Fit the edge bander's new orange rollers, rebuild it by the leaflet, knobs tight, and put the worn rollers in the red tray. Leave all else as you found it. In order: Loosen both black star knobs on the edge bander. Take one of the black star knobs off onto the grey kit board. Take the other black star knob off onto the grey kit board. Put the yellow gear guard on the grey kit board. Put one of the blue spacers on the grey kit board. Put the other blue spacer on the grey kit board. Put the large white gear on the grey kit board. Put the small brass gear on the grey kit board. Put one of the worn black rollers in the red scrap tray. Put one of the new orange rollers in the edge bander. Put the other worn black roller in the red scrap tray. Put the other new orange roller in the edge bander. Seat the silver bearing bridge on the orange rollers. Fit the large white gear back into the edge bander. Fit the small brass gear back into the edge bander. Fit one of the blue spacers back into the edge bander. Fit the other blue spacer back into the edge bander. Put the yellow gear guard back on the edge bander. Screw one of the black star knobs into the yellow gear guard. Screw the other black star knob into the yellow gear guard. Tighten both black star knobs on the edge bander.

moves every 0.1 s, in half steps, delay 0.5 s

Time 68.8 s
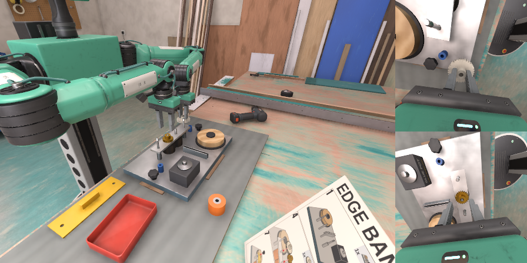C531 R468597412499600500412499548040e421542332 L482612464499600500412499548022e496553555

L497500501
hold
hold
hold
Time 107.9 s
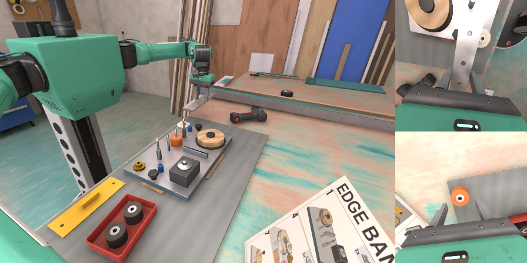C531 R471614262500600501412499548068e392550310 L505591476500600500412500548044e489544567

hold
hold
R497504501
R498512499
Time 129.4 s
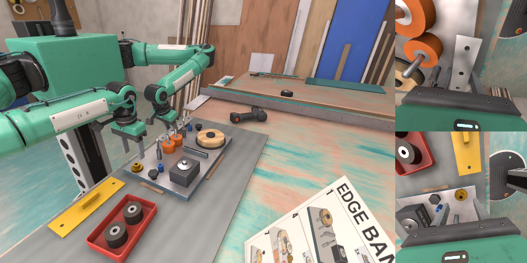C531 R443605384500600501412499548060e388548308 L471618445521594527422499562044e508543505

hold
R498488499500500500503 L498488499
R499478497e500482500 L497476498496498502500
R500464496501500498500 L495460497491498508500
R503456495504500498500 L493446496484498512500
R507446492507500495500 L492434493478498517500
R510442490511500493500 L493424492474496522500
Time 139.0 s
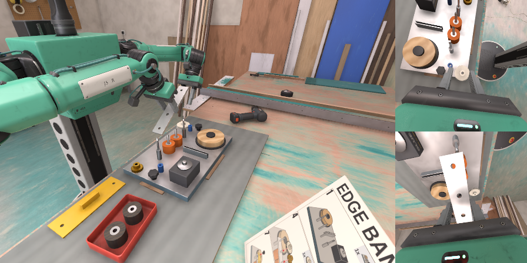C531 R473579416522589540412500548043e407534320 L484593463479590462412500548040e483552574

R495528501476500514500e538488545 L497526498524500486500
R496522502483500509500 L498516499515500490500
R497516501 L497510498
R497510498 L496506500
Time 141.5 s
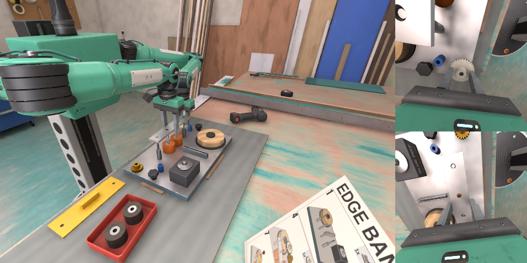C531 R471598418500600500412500548043e425528338 L482617464499600500413500549030e494561556

R497502501
R497506501
R498510499
R498512499
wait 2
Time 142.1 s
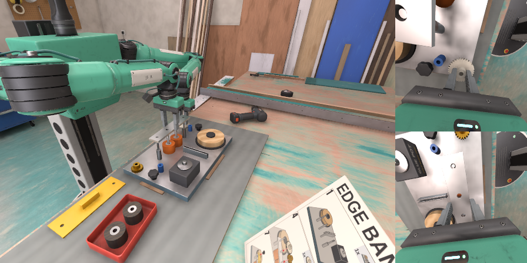C531 R471598418500600501412500548043e425529338 L482617464499600500413500549022e494561556

hold
R497502498
R495500497
R498500496
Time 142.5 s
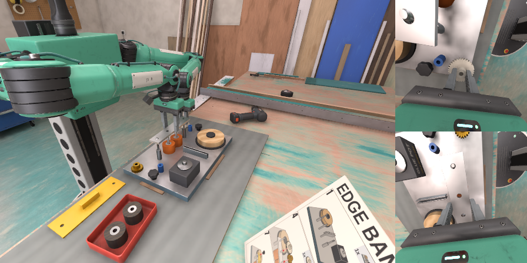C531 R471600418500600500412500548043e425530338 L482617464499600500413500549022e494561556

R499500497
R500498500
R501498503
R498498503
R496498502500500500500
R495498501
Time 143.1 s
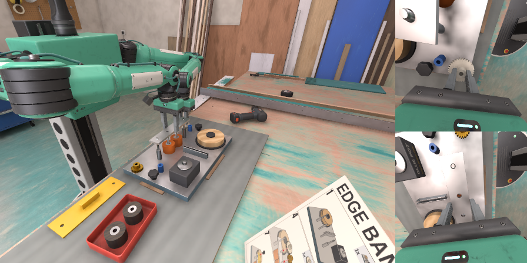C531 R471600418500600501412499548043e425530338 L482617464499600500413500549022e494561556

R494498499
R497498498
hold
R498498499
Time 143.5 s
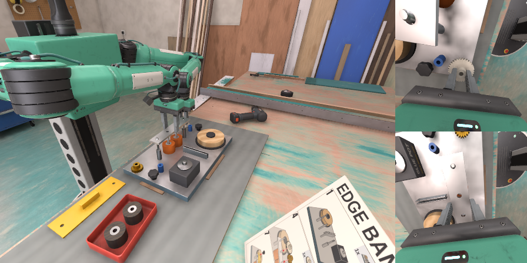C531 R471600418500600500412500548043e425530338 L482617464499600500413500549022e494561556

R498498499
hold
hold
hold
hold
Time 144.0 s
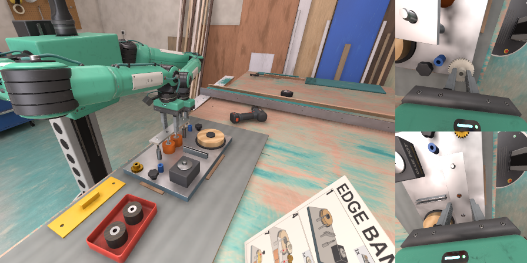C531 R471601418500600500412499548043e425530338 L482617464499600500413500549022e494561556

R498500499
R498504499
R497508498
R496508500
R496506500
hold
R498498499
R498496499
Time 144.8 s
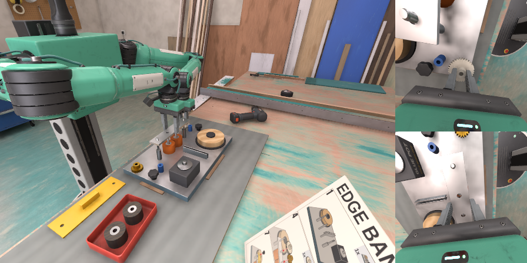C531 R471602418500600500412499548043e425531338 L482617464499600500413500549022e494561556

R498498499
R497512501
R497526501e503514502
R498528499e504512505
R498522499
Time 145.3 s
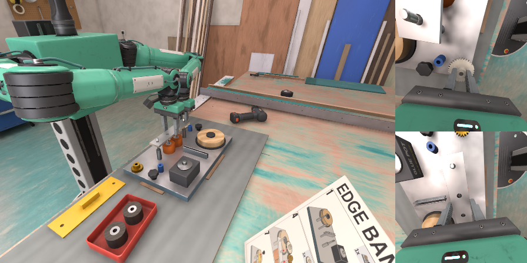C531 R471603418500600500412499548043e425532338 L482617464499600500413500549022e494561556

R497514498
R497508498
hold
R497502501500500500516
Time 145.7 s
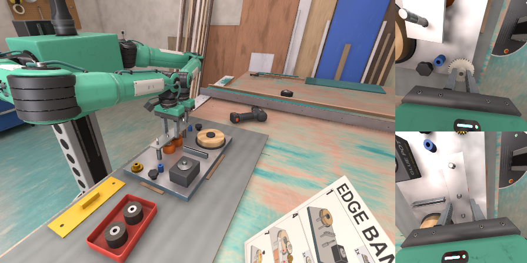C531 R471607418499600501412499548043e426533338 L482617464499600500413500549022e494561556

hold
hold
hold
hold
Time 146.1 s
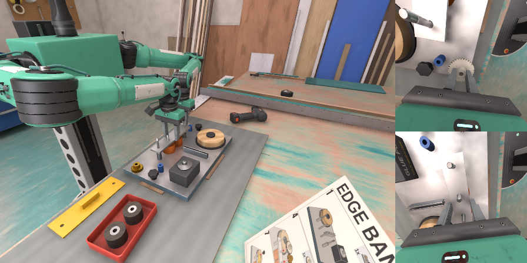C531 R471610418499600501412499548043e426535338 L482617464499600500413500549022e494562556

hold
R498488499 L496488500
R497474498501500498481 L496476500
R494456494 L498460499
R486442488 L499446497
R471434470 L499428490
R453436450e451460453 L495414481e519466472
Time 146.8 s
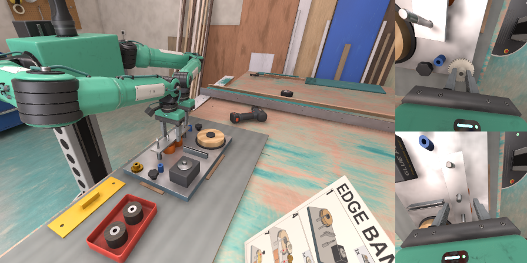C531 R471610418499600500412499548059e426535338 L482617464499600500413499549022e494561556

R439454430 L493408461e529462450
R432472421 L490412441
R429494419 L487434419
R429508419 L484458403
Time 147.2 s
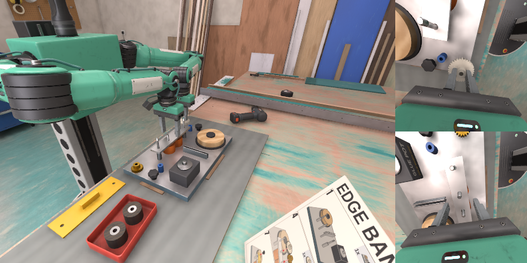C531 R470601416500600501412500548059e422529334 L482608464499600500413500549022e496557554

R433530424499500502500 L483484393
R440550433e426526452 L483502393
R458562453 L484518408
R474564473 L488526428498498499500
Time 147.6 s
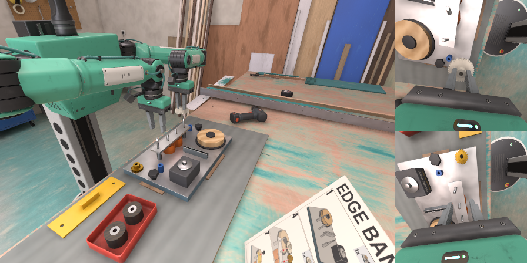C531 R458592402501600501412500548040e406525320 L481590454499600500413500549022e503551540

R488554489 L493532457
R495540497 L498532480
R499524502 L498526496
R499514502 L497518501
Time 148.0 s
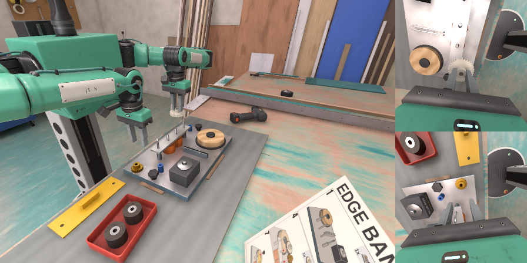C531 R445600386500600501412500548040e391530310 L478588432499600501413499549022e507551516

R499508502 L499508502
L499504502
hold
hold
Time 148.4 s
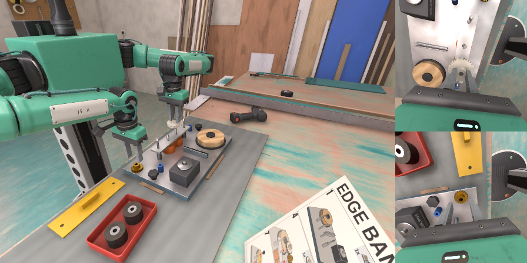C531 R443611384500600501412499548040e390536309 L477595424499600500412499548022e507555510

hold
hold
hold
hold
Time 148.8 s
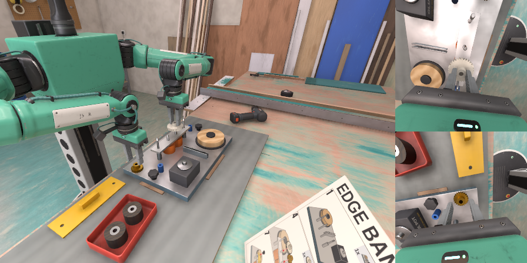C531 R443612384500600501412499548040e390537309 L477597424499600500412499548022e507556510

hold
L499498502
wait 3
R499506502 L499500502
R499514502 L499502502
R499520502 L499506502
R499522502 L499508502
R498518499 L499510502
R498510499 L499508502
R497504501 L499504502
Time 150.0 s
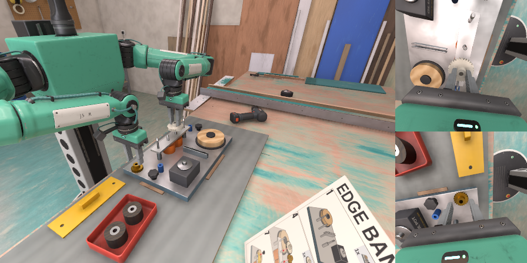C531 R443613384500600501412500548040e391538309 L477597424499600500412499548022e507556510

R498502503
hold
hold
R500498500500500500460
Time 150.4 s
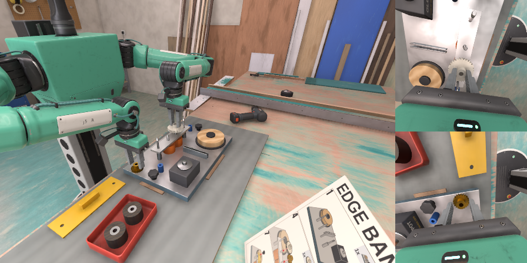C531 R443618384500600501412499548040e391540309 L477599424499600500412499548022e507557511

hold
hold
R497500501
hold
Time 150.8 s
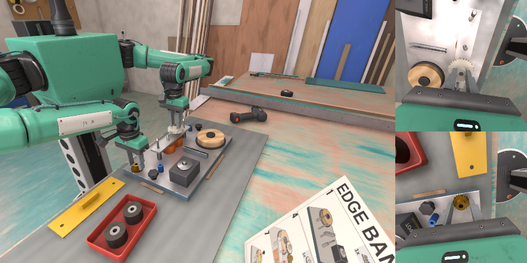C531 R443618384500600501412499548040e391540310 L477599424499600500412499548022e507557511

hold
L497512501
L497524501
L497522501
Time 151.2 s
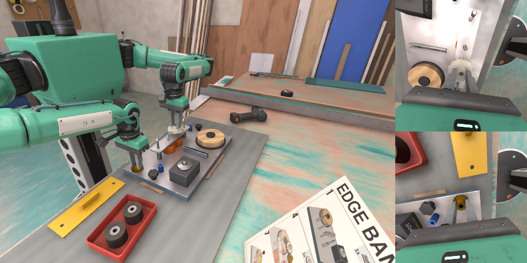C531 R443618384500600501412500548022e391540310 L477599424499600500412499548022e507557511

L497512501
L499506502
L499504502500500500517
hold
hold
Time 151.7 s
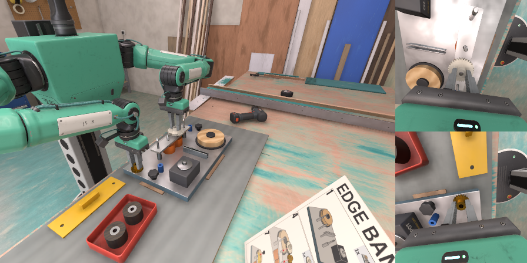C531 R443618384500600501412500548022e391540310 L477603424499600500412499548022e506559511

hold
hold
hold
R499490502e503488502 L497494501
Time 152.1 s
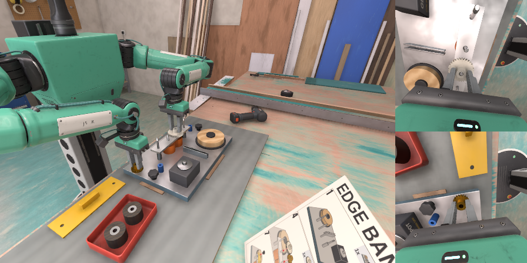C531 R443618384500600501412500548022e391540310 L477604424499600500412499548039e506560511

R499478502 L497488501
R499460502 L499482502
R498446503 L500474504500500500497
R505428507 L504462509
R510414515 L509456521
R522408526 L521460544
R534410541e542450531 L532470565
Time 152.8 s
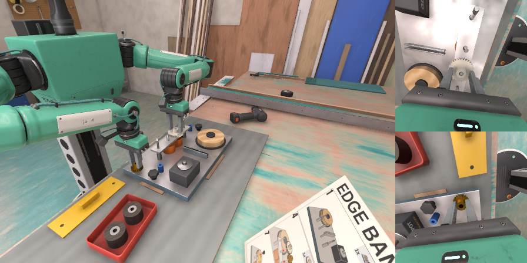C531 R443616384500600501412499548022e391537309 L477603424499600500412499548039e506559511

R549430559e563454546 L538486578
R560454572 L539502580
R568480579 L536524574
R568502579 L531546562
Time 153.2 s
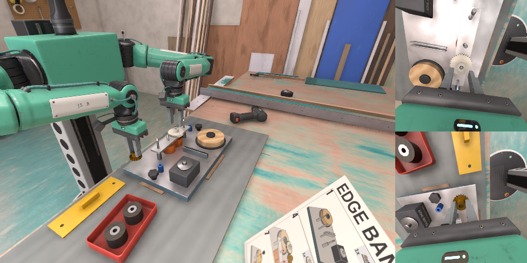C531 R444600386500600501412500548022e392529311 L478595427499600500412499548036e507554516

R559518566 L520556542e483514550
R545526549 L510556522
R527532529 L501544510
R513532514 L498534503
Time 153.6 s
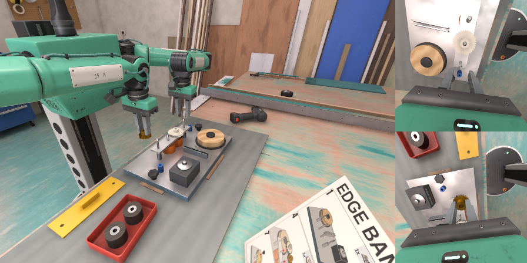C531 R455588398499600500412499548022e407522322 L486594443499600500412499548036e504554534

R502524504 L497520498
R497516501 L497514498
R496510500e502504501 L496508500
Re500500500 L497504501
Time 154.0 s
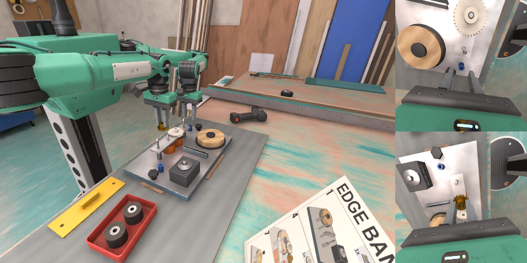C531 R467592411499600500412499548022e420526332 L491606451499600500412499548036e501558542

hold
R498498499
hold
hold
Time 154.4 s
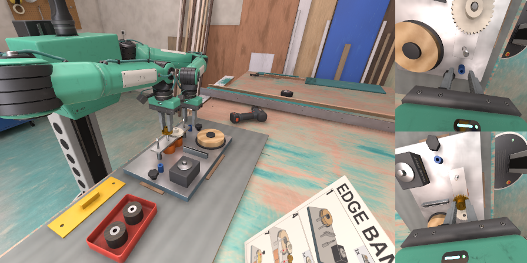C531 R468597412500600501412499548022e421528333 L491610451499600500412499548036e500559543

hold
hold
hold
L497498498
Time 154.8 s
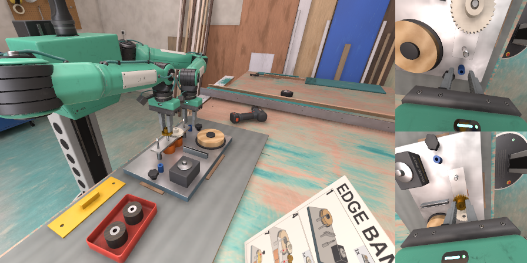C531 R468598412500600501412499548022e421528333 L491611451499600500412499548036e500560543

hold
L497498498
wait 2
R497500498 L499500506
L500504512
R497504498 L499516509
R498506499 L498528503
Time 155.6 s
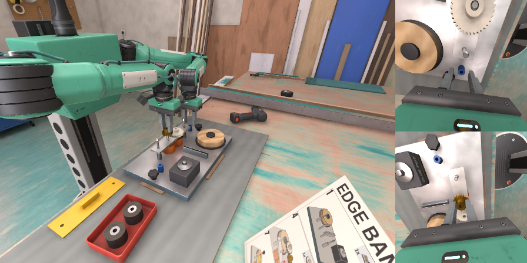C531 R468598412500600501412499548022e421528333 L490611451499600500412499548036e500560542

R498510499 L497528501
R498508499 L498522499
R496504500 L498514499
L498510499
hold
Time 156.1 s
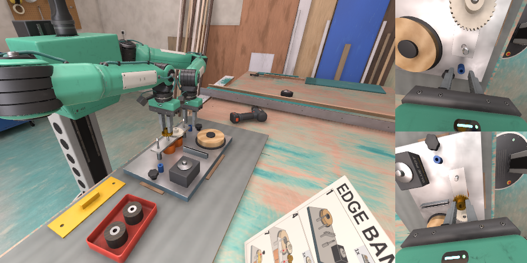C531 R468599412500600501412499548022e421528333 L491613452499600500412499548036e500561544

L496502500
L496500500500500500464
hold
hold
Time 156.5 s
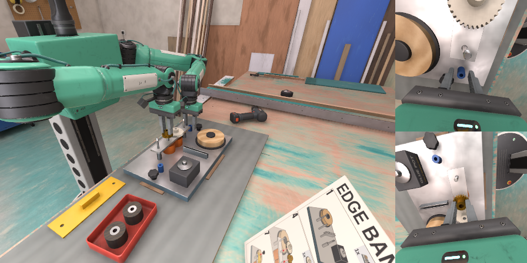C531 R468600412500600501412499548022e421529333 L491618452499600500412499548036e499563544

hold
hold
hold
hold
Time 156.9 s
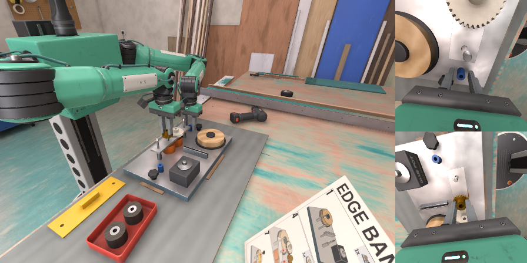C531 R468600412500600501412499548022e421529333 L491619452499600500412499548020e499563544

L498498499
R497498498
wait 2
R497512498
R497524498
R497524498
R497514498
R497506498
R497504498498500499517
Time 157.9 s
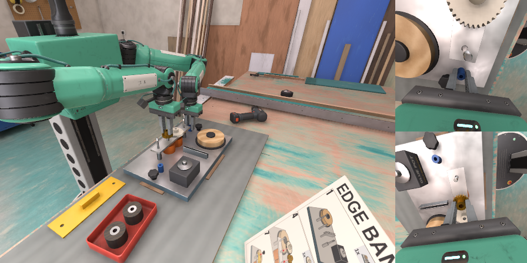C531 R468601412500600501412499548022e421530333 L491619452499600500412499548019e499563544

hold
hold
R498498499
hold
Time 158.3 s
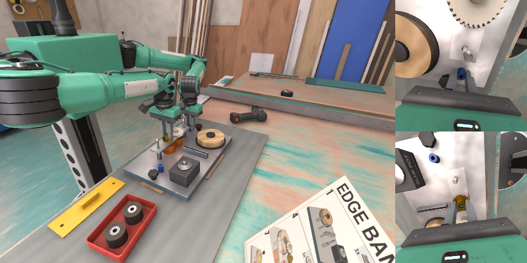C531 R468605412500600501412499548022e421532333 L491619452499600500412499548019e499563544

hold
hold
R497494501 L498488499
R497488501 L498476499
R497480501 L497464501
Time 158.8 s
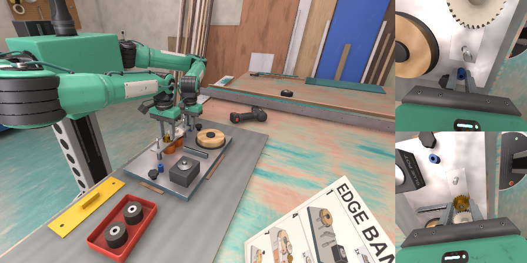C531 R468605412500600500412500548039e421532333 L491619452499600500412499548019e499563544

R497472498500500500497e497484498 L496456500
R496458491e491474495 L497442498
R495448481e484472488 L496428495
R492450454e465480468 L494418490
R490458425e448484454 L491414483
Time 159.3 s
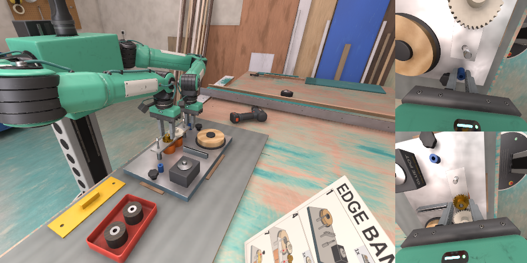C531 R468603412500600500412500548039e421531333 L491615452499600500412499548019e499561544

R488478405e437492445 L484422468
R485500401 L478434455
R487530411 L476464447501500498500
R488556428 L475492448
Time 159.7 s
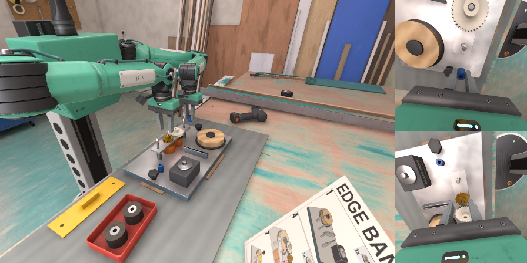C531 R468594408500600500412500548036e417526330 L490601452499600500412499548019e501556543

R493566452 L481512461
R496564475 L488516477
R498552492 L493518492
R498538496e505516503 L496514500
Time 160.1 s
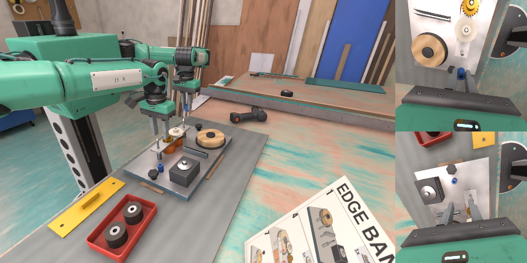C531 R466594388500600501412500548036e404527319 L487588443499600500412499548019e505551532

R498522499 L497510501e500500500
R497514501
R499508502
L497500501
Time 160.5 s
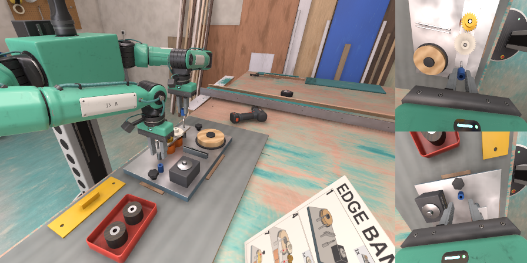C531 R465607381500600500412499548036e401534315 L484591437500600500412500548019e506552525

hold
hold
hold
hold
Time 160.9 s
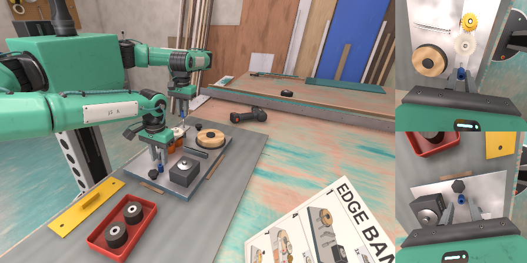C531 R465611381500600500412500548036e401535316 L484592437500600500412500548019e506552525

hold
R499498502 L499498502
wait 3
R499506502 L499500502
R499514502 L499504502
R499526502 L497506501
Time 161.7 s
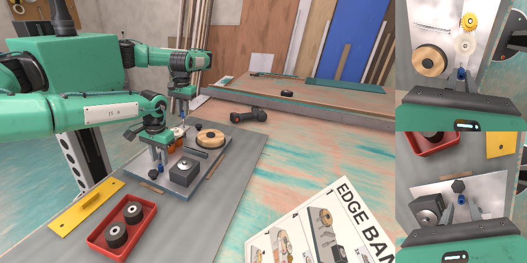C531 R465611381500600500412500548036e402535316 L484592437500600500412500548019e506552526

R497534501 L497508501
R497530501 L497508501
R497518501 L497508501
R500508500 L497504501
hold
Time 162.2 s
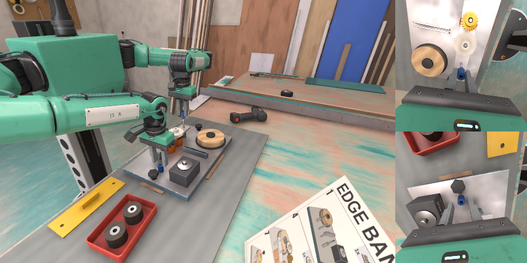C531 R465614382500600500412500548036e402537316 L484593437500600500412500548019e506553526

R497500501
R497498501500500500464
hold
hold
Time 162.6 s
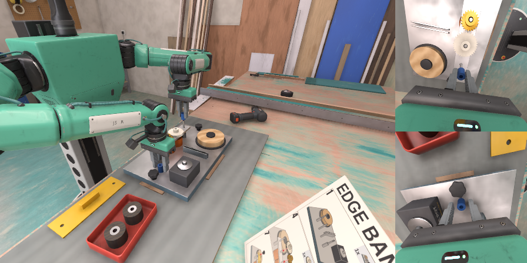C531 R465619382500600500412500548036e403540316 L484595437500600500412500548019e506554526

hold
hold
hold
L497506501
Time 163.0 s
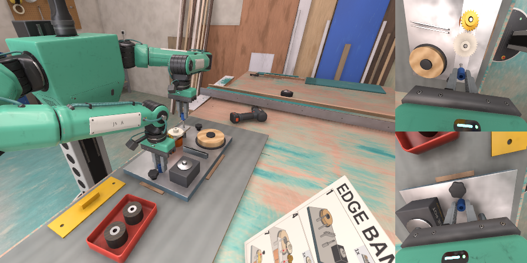C531 R465619381500600500412500548019e403540316 L484595437500600500412500548019e506554526

L498512499
R497500501 L500520500
L499520502
L497514501
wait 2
